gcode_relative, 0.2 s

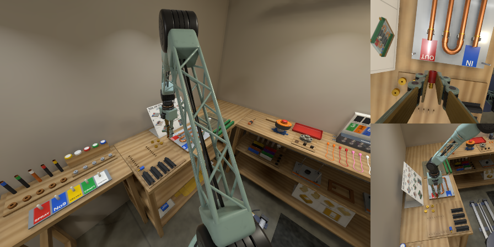R 735 -365 116, -1 2 -100, -100 1 1, 19. Base. Camera 43 147 759, 60 -60 -53, -71 -71 0

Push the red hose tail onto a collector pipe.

G91 G1 X12.4 Y-42.4 Z-4.2 A0.0 B0.0 C0.0 S0.0
